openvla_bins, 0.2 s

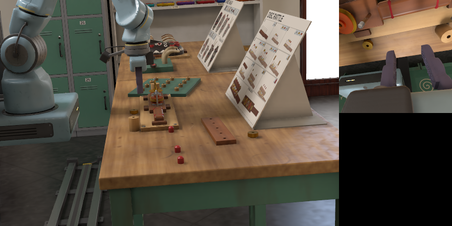R -82 -75 1567, 6 97 25, 6 25 -97, 37. Base. Camera 405, -6 -97 -25

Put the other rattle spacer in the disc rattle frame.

123 141 92 128 130 129 142 128 128 128
